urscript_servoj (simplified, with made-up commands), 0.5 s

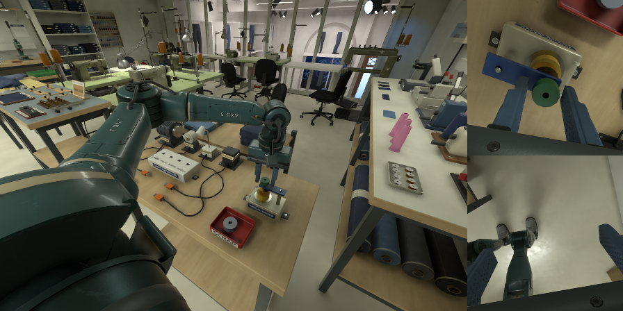R joints -26 120 24 118 -68 74 -143, 378 -332 181, 0 0 -100, 0 -100 0, 110. L joints 100 53 -103 101 -85 84 67, 466 263 118, -1 1 -100, -34 94 1, 36. Torso joints 432. Base. Head 42 35. Camera 95 59 497, 61 55 -57, 67 -74 0
right: servoj([-0.4464, 2.0934, 0.4181, 2.0549, -1.1836, 1.2888, -2.4895])
right: rq_move(0)
left: servoj([1.7393, 0.9262, -1.7990, 1.7593, -1.4870, 1.4741, 1.1660])
left: rq_move(172)
set_torso([0.432])
set_base([0.000, 0.000, 0.0000])
set_head([0.7326, 0.6112])

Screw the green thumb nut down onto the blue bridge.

right: servoj([-0.4532, 2.0931, 0.4155, 2.0571, -1.1901, 1.2810, -2.4870])
left: servoj([1.7351, 0.9273, -1.8037, 1.7587, -1.4887, 1.4654, 2.3227])
set_torso([0.435])
